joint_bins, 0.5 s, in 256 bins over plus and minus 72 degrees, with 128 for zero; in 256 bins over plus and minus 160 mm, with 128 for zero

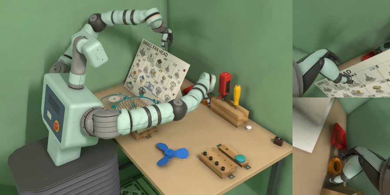R joints 94 31 -59 41 103 -62 -24, 766 -94 22, 22 -13 -97, 50 86 0, 63, tips 13 2 104, 20 77 105, 6 77 105. L joints 144 46 -98 74 -118 103 -137, 629 79 313, 0 0 -100, -94 -34 0, 28, tips 13 -11 104, 12 -68 105, 5 -37 62. Torso joints 127. Base. Camera -271 -1206 1006, 43 73 -54, 84 -54 -5

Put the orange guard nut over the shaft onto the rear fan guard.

127 127 128 126 127 129 126 198 128 128 128 128 128 128 128 128 128 128 128 128 128 128 128 128 90 128 128 128 128 128 128 128 128 128 128 128 128 128
